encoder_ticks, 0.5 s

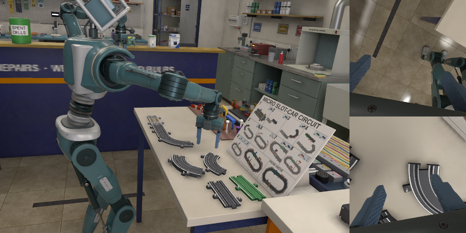R joints 93 77 -110 104 -93 73 -9, 401 -409 53, 0 0 -100, 60 -80 0, 71. L joints 13 128 -9 108 128 -85 9, 326 445 320, 0 0 -100, 0 -100 0, 110. Torso joints 433. Base. Camera -359 -1364 581, 49 81 -33, 86 -50 6
3105,2921,794,3235,985,2879,1944,71,2194,3509,1947,3273,3500,1082,2145,110,433,0,0,2048

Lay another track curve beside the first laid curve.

3122,2903,739,3156,1007,2839,1958,71,2193,3512,1947,3272,3503,1083,2143,110,432,0,0,2048
